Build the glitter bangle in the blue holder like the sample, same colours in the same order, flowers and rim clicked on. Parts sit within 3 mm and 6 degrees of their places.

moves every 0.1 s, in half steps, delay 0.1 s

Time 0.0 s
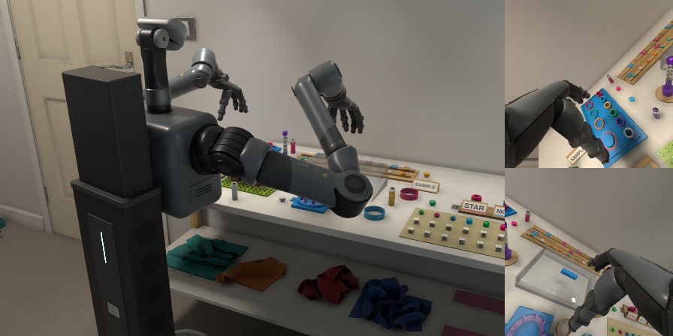C523 R563633627500600500564500577096t517487622i529606624m506607625r482607621e554639536 L479634698500600500437500422096t517513622i529394623m506393625r482393621e383630689

hold
R500496500 L500496500
R500488500e500488500 L500488500e500488500
R500474500e499474498 L500476500e500474500
R499462498e499462498 L500462500e500462500
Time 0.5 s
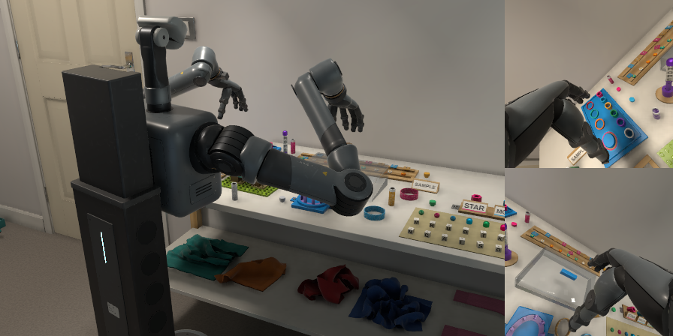C523 R563631627500600500564500576096t517487622i529606624m506607625r482607621e554638536 L479632698500600500437500422096t517513622i529394623m506393625r482393621e384629689

R499454498e501458502 L499454498e503458501
R500448500e502454506 L500448500e503454501
R500450500e501454504 L500450500e503454501
R498456501e500456500 L500456500e500456500
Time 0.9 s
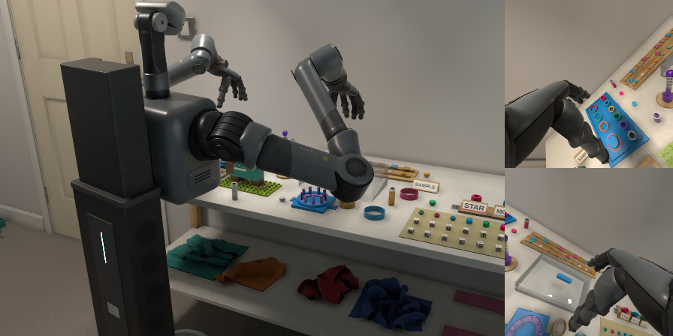C523 R563621627500600500564500576096t517487622i529606624m506607625r482607621e555629537 L479622698500600500437500422096t517513622i529394623m506393625r482393621e384620690

R498458501e500456500 L499456498e500456500
R500458500e500456500 L497456499e500456500
R502456499e500456500 L498456501e500458500
R500458500e500458500 L500460500e500460500
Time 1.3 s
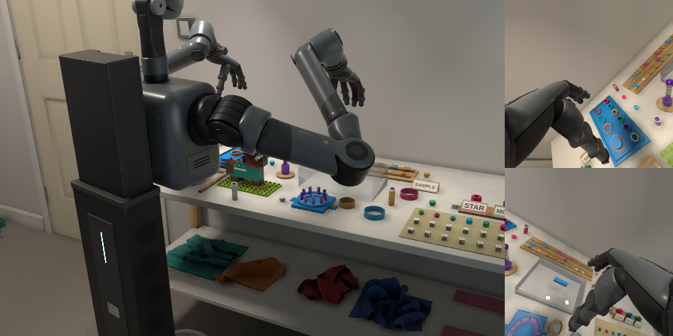C523 R563611627500600500564500577096t517487622i529606624m506607625r482607621e555619537 L479612698500600500437500422096t517513622i529394623m506393625r482393621e384610690

R500460500e499460498 L500460500e500458500
R500460500e500460500 L500460500e500458500
R500460500e499460498 L500462500e500460500
R500460500e499460498 L500460500e500460500
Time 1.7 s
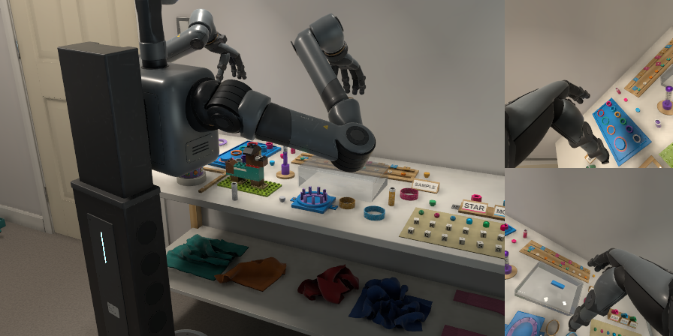C523 R563602627500600500564500577096t517487622i529606624m506607625r482607621e555610537 L479603698500600500437500422096t517513622i529394623m506393625r482393621e384601690

R499460498e499460498 L500460500e500458500
R499462498e499462498 L500462500e500460500
R500468500e497464497 L500468500e497464499
R500482500e497476497 L500482500e495476497
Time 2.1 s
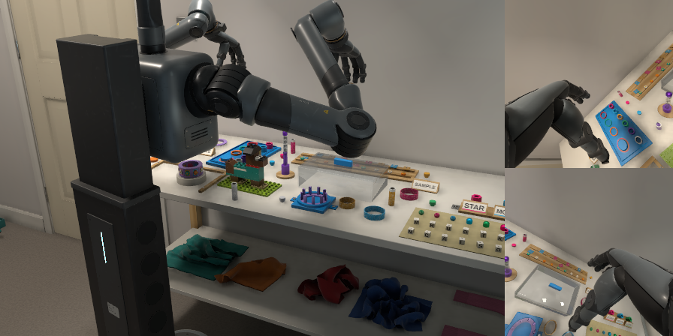C523 R563593627500600500564500576096t517487622i529606624m506607625r482607621e555601537 L479595698500600500437500422096t517513622i529394623m506393625r482393621e384592690

R498494501e499488496 L500494500
hold
hold
L500498500
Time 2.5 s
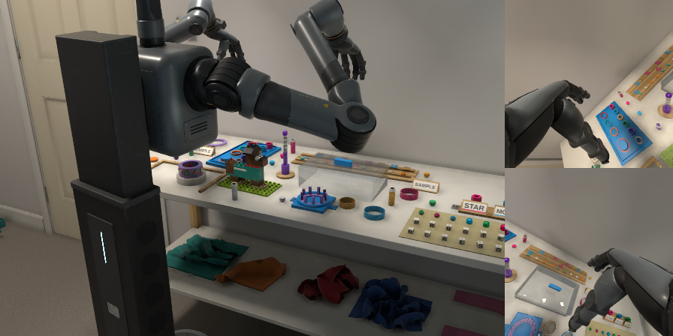C523 R562592627500600500564500577096t517487622i529606623m506607625r482607621e554598536 L479594698500600500437500422096t517513622i529394623m506393625r482393621e383589689

hold
B500500499
B501500495
B502500488
B504500480
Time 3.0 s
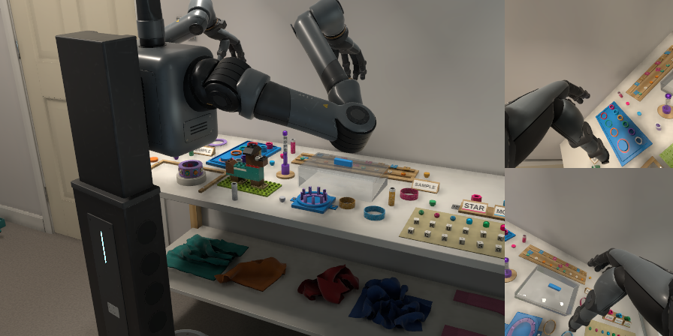C523 R563592626500600500565500576096t517487622i529606623m506607625r482607621e554598536 L480593698500600500436500423096t517513622i529394623m506393625r482393621e384589690

R504500499 B506500472
L504500499 B507500465
B508500459
R499500498 B510500453
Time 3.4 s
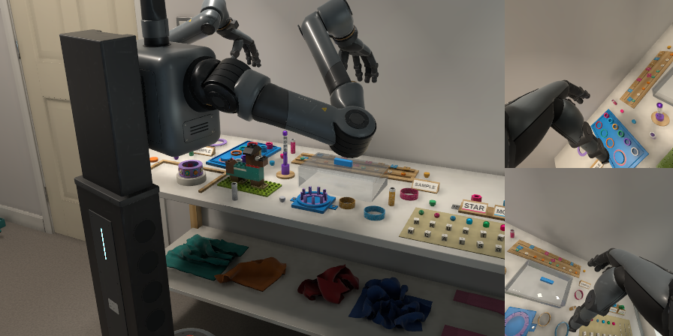C523 R570592616500600500572500570096t517487622i529606623m506607625r482607621e553598528 L493594695500600500430500429096t517513622i529394623m506393625r482393621e395589695

B511499447
L502498499 B512499442
B513499438
R501500497 L501500497 B514499433
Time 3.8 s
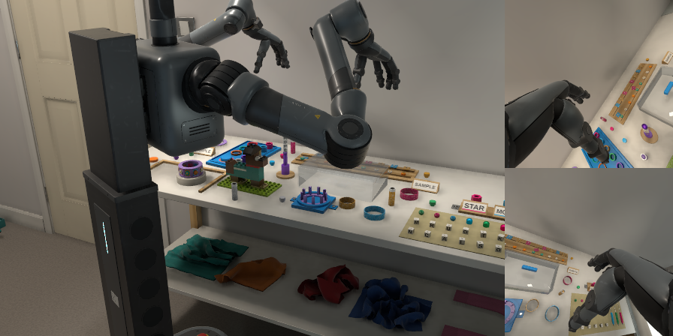C523 R579592596500600500582500557096t517487622i529606623m506607625r482607621e548598512 L517593687500600500419500441096t517513622i529394623m506393625r482393621e419589702

B515499427
B516499424
B516499422
R499500498 B517499419
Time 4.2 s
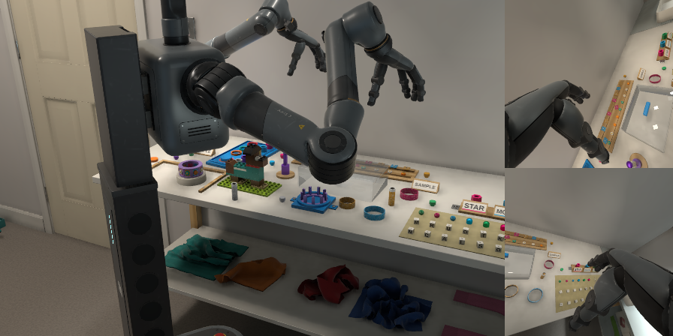C523 R586592567500600500593500538096t517487622i529606623m506607625r482607621e538598493 L545593670500600500408500461096t517513622i529394623m506393625r482393621e452589706

L499498498 B517498416
B517498416
B517498416
B517498418
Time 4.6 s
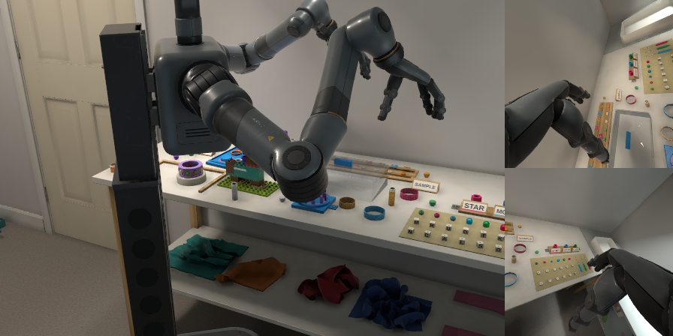C523 R586592533500600500599500513096t517487622i529606623m506607625r482607621e521598474 L573593643500600500401500485096t517513622i529394623m506393625r482393621e491589702

B517498418
B517498421
B516498423
B515499427
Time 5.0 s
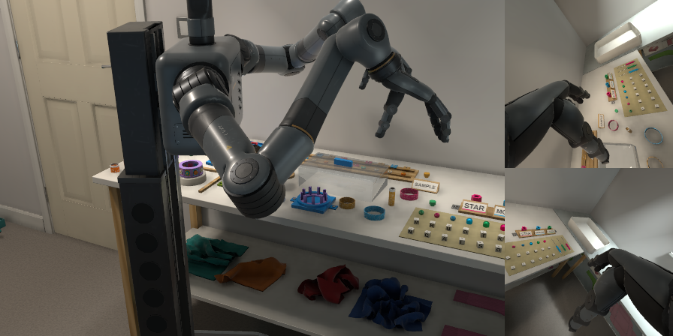C523 R577592501500600500599500488096t517487622i529606623m506607625r482607621e499598460 L592593610500600500401500510096t517513622i529394623m506393625r482393621e529589688

B515499429
B514499432
B513499436
B512499442
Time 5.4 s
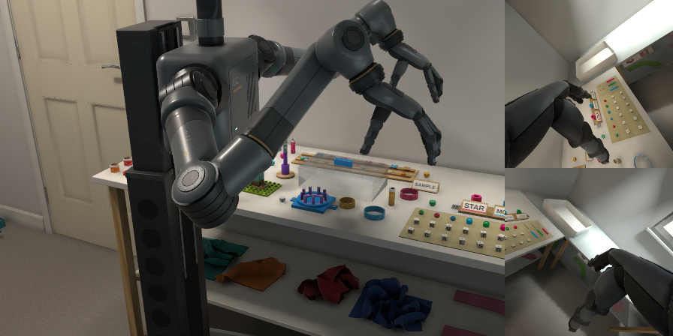C523 R564592476500600500594500467096t517487622i529606623m506607625r482607621e479598452 L601593580500600500405500531096t517513622i529394623m506393625r482393621e557589668

L499500503 B511499447
R501498502 B510499453
B508499460
B507499467
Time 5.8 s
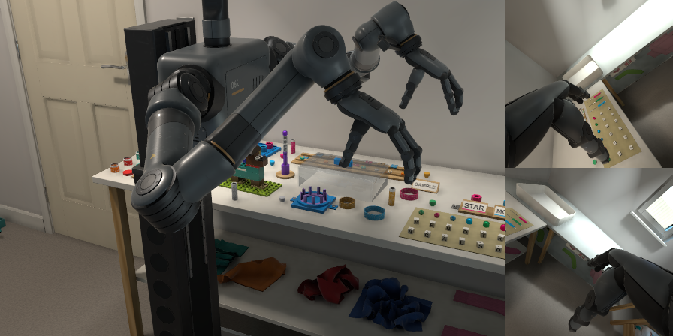C523 R552592460500600500588500453096t517487622i529606623m506607625r482607621e463598450 L604593556500600500411500546096t517513622i529394623m506393625r482393621e575589650

B505499474
L499498503 B504499480
R501500502 B502499487
R501500504 L501500504
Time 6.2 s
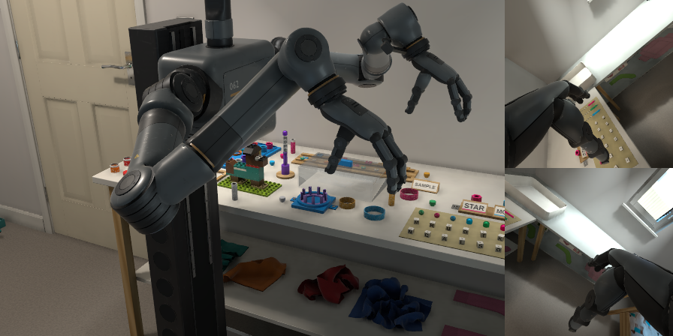C523 R545592453500600500584500446096t517487622i529606623m506607625r482607621e454598449 L604593545500600500415500552096t517513622i529394623m506393625r482393621e583589639

B500499498
B501499498
B501499496
B501499494
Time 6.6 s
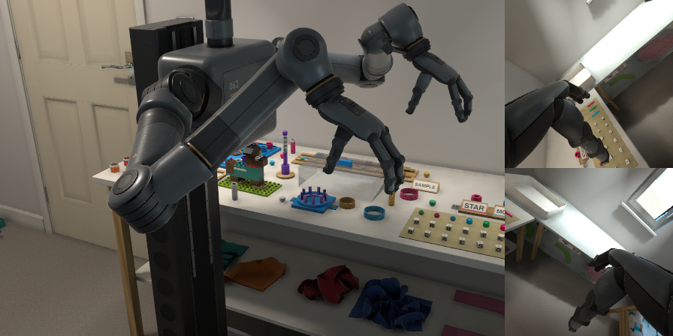C523 R544592453500600500584500446096t517487622i529606623m506607625r482607621e453598449 L605593545500600500415500553096t517513622i529394623m506393625r482393621e583589638

B501499492
B502499491
B502499491
B502499490
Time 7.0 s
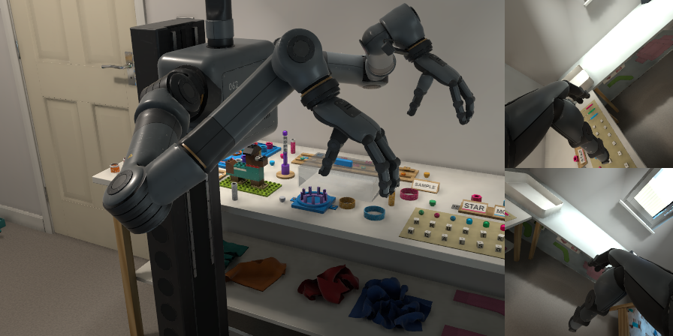C523 R542592450500600500583500444096t517487622i529606623m506607625r482607621e451598449 L604593541500600500416500555096t517513622i529394623m506393625r482393621e585589636

B502499489
B503499487
B503499486
B503499486
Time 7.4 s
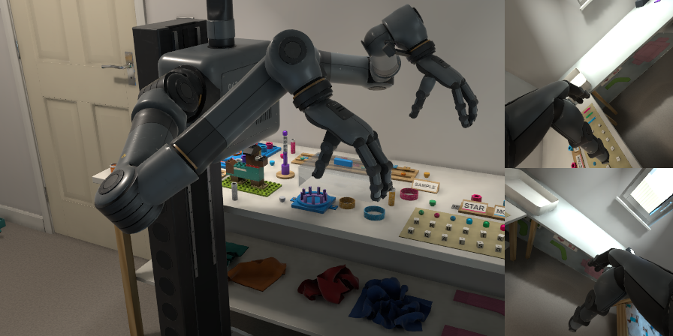C523 R538592447500600500581500441096t517487622i529606623m506607625r482607621e447598449 L604593536500600500418500558096t517513622i529394623m506393625r482393621e588589631

B503499486
B503499484
B503499484
B503499483
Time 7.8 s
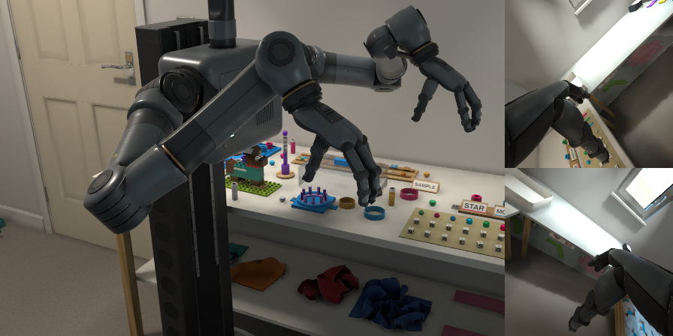C523 R533592443500600500578500437096t517487622i529606623m506607625r482607621e443598450 L603593528500600500421500562096t517513622i529394623m506393625r482393621e592589625

B504499483
B504499483
B503499483
B503499484
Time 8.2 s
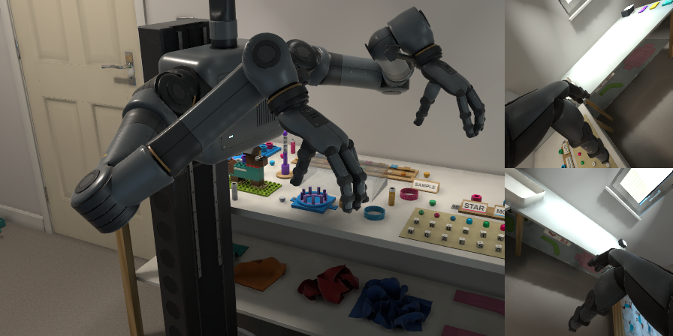C523 R527592439500600500574500433096t517487622i529606623m506607625r482607621e437598451 L602593520500600500425500566096t517513622i529394623m506393625r482393621e596589617

B503499482
B504499483
B503499484
B503499485
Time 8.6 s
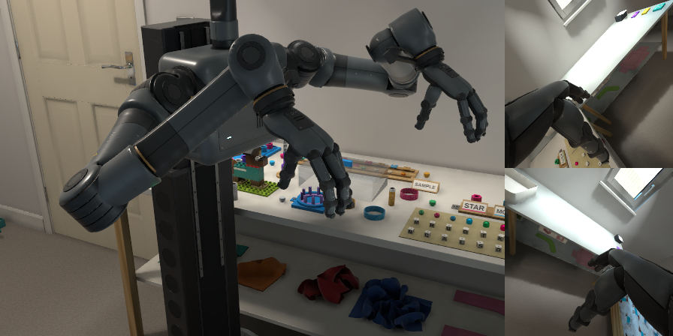C523 R521592436500600500571500429096t517487622i529606623m506607625r482607621e432598452 L600593513500600500428500570096t517513622i529394623m506393625r482393621e599589610

B503499485
B503499486
B502499488
B502499489
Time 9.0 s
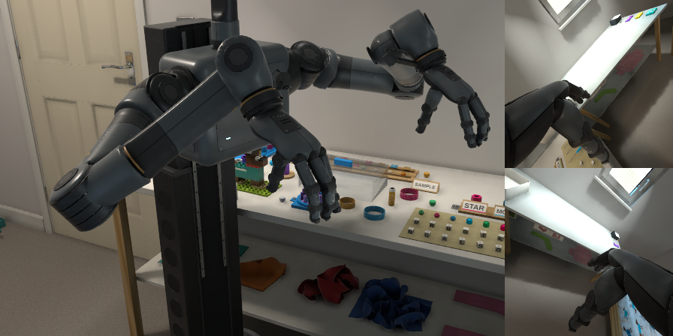C523 R516592433500600500567500426096t517487622i529606623m506607625r482607621e428598453 L598593507500600500431500573096t517513622i529394623m506393625r482393621e602589603

B502499489
B502499490
B502499492
B502499493
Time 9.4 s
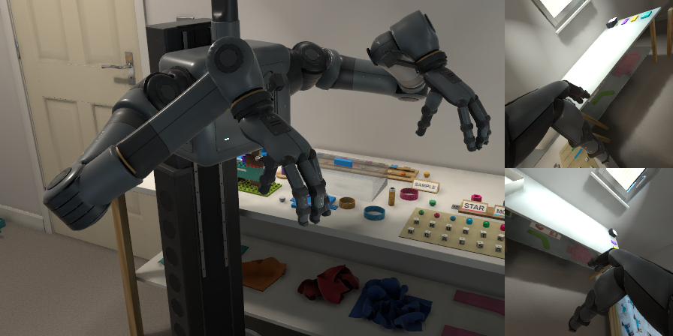C523 R513592431500600500565500424096t517487622i529606623m506607625r482607621e425598454 L597593502500600500433500575096t517513622i529394623m506393625r482393621e603589598

B501499495
B500499496
hold
hold
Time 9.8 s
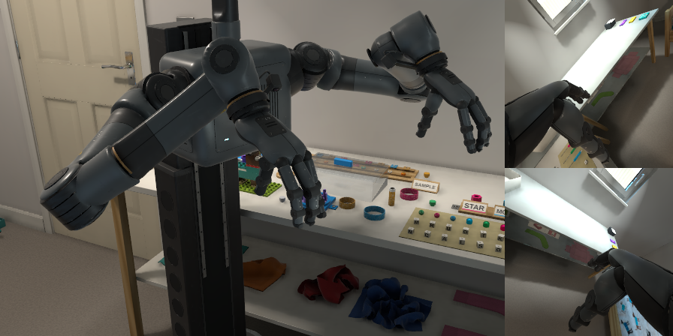C523 R511592430500600500564500423096t517487622i529606623m506607625r482607621e423598454 L596593500500600500434500576096t517513622i529394623m506393625r482393621e604589596

hold
hold
hold
hold
B500500500
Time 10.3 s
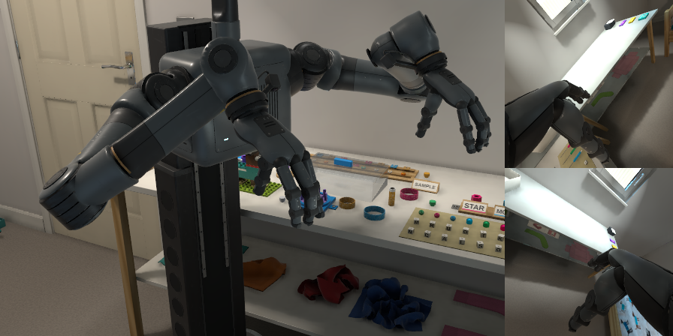C523 R511592430500600500564500423096t517487622i529606623m506607625r482607621e423598454 L596593500500600500435500576096t517513622i529394623m506393625r482393621e604589596

hold
hold
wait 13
Rm500487500r500495501
Rm500461491r502473499
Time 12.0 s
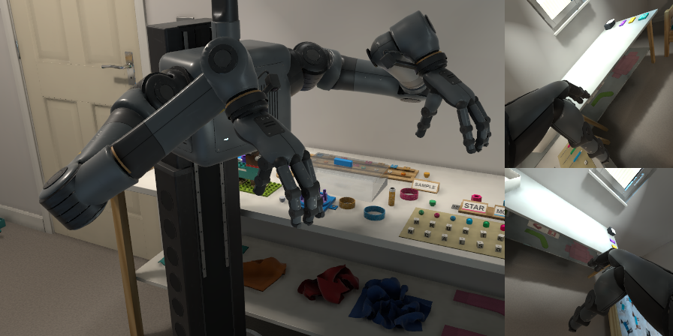C523 R511592430500600500564500423096t517487622i529606623m506607625r482607621e423598454 L596593500500600500435500576096t517513622i529394623m506393625r482393621e604589596

Ri500499500m500444469r505441478
Rm500454455r504442453
Rm500477462r502466449
Rm500494480
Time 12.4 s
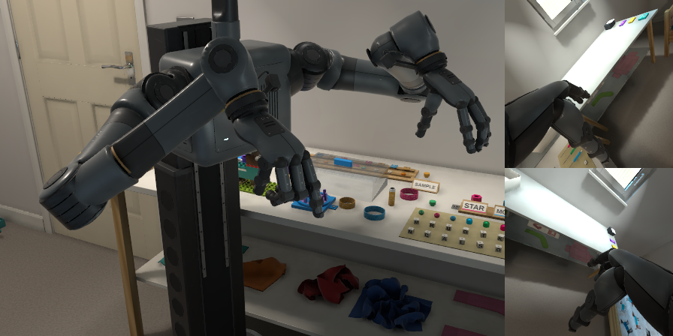C523 R511592430500600500564500423072t517487622i529605624m506546587r487543588e423598454 L596593500500600500435500576096t517513622i529394623m506393625r482393621e604589596

Rm500499493r500499491
Rr500500497
hold
Lm500513500r500505501
Lm500539491r502527499
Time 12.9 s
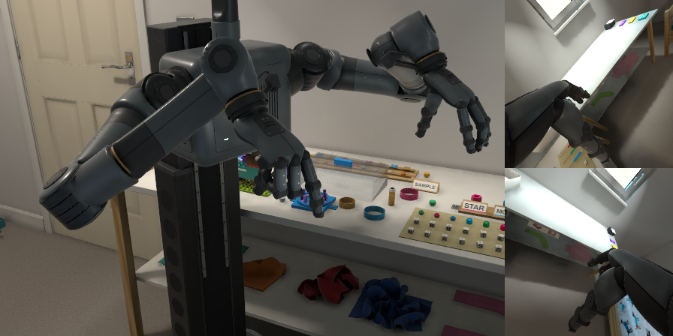C523 R511592430500600500564500423071t517487622i529605624m506544575r487540568e423598454 L596593500500600500435500576096t517513622i529394623m506393625r482393621e604589596

Li500501500m500556469r505559478
Lm500546455r504558453
Lm500523462r502534450
Lm500506480
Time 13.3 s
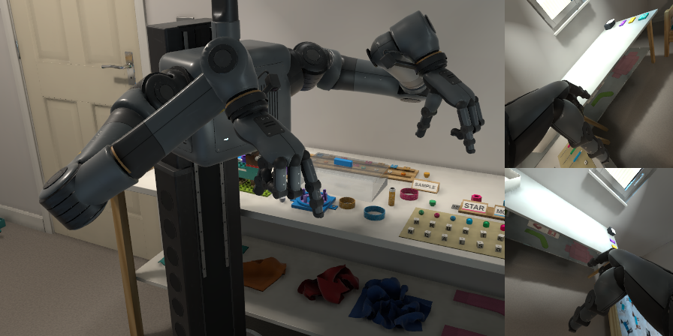C523 R511592430500600500564500423071t517487622i529605624m506544575r487540567e423598454 L596593500500600500435500576073t517513622i529395624m506450595r487451599e604589596

Lm500501493
Lr500500496
B501500503
B504500514
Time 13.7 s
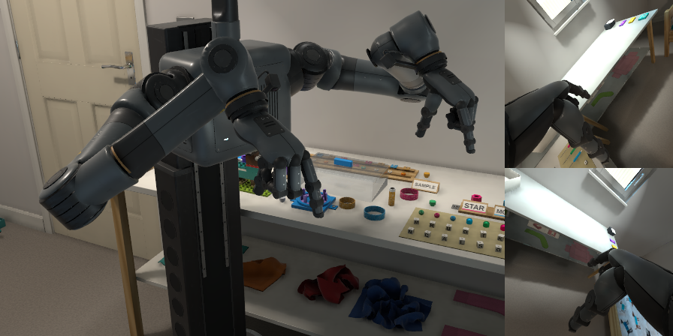C523 R511592430500600500564500423071t517487622i529605624m506544575r487540567e423598454 L596593500500600500435500576071t517513622i529395624m506456575r487460568e604589596

B508500533
R504500501 L504502501 B512501552
R509500501 B514501563
L506502504 B515501566
